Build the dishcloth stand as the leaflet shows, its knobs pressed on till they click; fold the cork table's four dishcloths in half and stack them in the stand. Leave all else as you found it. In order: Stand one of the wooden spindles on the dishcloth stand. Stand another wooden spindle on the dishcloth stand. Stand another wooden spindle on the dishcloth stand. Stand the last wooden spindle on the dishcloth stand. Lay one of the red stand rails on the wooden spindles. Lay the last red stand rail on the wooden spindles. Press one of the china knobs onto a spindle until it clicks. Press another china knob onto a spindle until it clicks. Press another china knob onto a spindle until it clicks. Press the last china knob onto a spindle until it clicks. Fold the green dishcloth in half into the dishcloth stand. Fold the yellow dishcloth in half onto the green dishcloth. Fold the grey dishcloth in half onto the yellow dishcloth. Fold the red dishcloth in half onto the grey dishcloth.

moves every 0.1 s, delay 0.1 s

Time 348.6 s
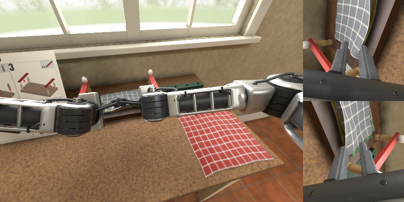C543 R492583338484567573486426565022e573542299 L450583328484567573514575435023e388535281 E502542

R507490490486500497500e502483501 L508489490486500497500
R510491490486500497504e506489499 L511491490486500497504
R516493489486500497500e512493497 L516494489486500497500
R521495489487500497503 L522495489486500497504
R524497489486500497500 L523497489486500497500
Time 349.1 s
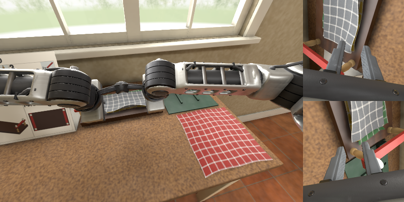C543 R499579332488584552482446582032e578537299 L457579323488584553518554418034e393529286 E502542

R525495489486500497503 L524495489487500497500
R529497489488500497500 L529498488488500497500
R533500489490500498500 L534500489490500498505
R538502489491500498500 L538502490491500498500
R540502490492500498505 L540502490492500498500
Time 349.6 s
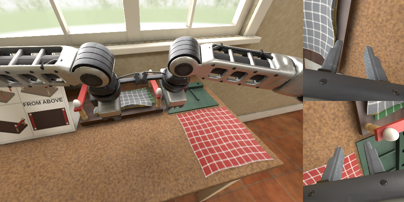C543 R515578326493594532480467592035e591535293 L473578316493594532520533408039e407528296 E502542

R540503490492500498500 L540502490492500498500
R540503490492500498500 L540503490492500498504
R540503490492500498500 L541503489492500498500
R541503490492500498503 L541503490492500498500e538501510
R541503491492500498500 L540503491493500498500e536499507
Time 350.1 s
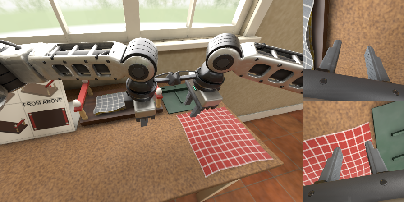C543 R537579320496598517479482596043e607536281 L496579311496598517521517404043e428529304 E502542

R540504492493500498500e522498476 L540504493494500498500e536503505
R540506496495500498500 L540506496495500498500
R540508499496500499500 L540508499496500499500
R540510500496500499500 L540510500497500499500
R540510501497500499500 L540510500497500499500
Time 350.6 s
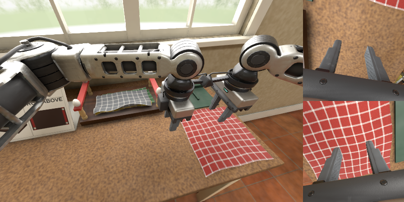C543 R560582317498600507478493597043e617536268 L518582308498600506522507403043e449532305 E502542

R540509501497500499500 L539509501497500499500
R539510500496501499500 L539510501497500499500
R535514500497502499500 L535515501498501498500
R529519500498502499500 L529519501498501498500
R519523500499503499500 L519523502499500499500
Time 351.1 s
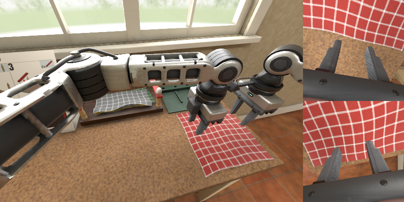C543 R579587318499600501479499598043e622537259 L537587309499600501522501402043e466535302 E502542

R510524501500504500500 L510524503e510508496
R505520501500504500500e501501498 L504521502
R503515500 L502514501
R501507500 L501507501
hold
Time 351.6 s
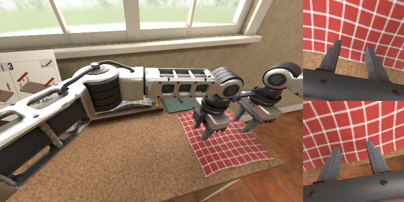C543 R585599318500600500485500599043e623539257 L543599310500600500521500402043e472540300 E502542

L500500500
hold
R500501500 L500501500
R500504501 L500505501
R500508502 L500509502
R500509501 L500509501
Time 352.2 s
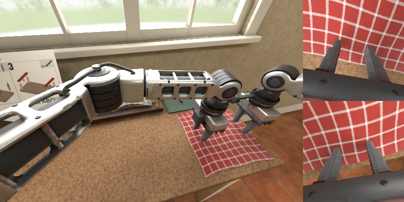C543 R585600318500600500485500599043e623539257 L543600310500600500522500402043e472541300 E502542

R500507501 L500507500
R500505501 L500505500
R500504500 L500504500
hold
hold
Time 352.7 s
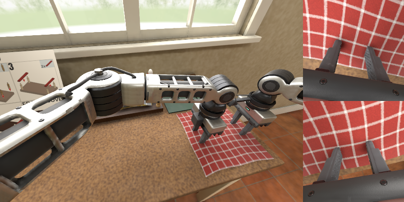C543 R585603319500600500485500599043e623540257 L543603310500600500522500402043e472542300 E502542

R499502500500501500491 L499503500500500500493
hold
hold
R500502499500500500503
R500502499500500500496 L499503500499500501494
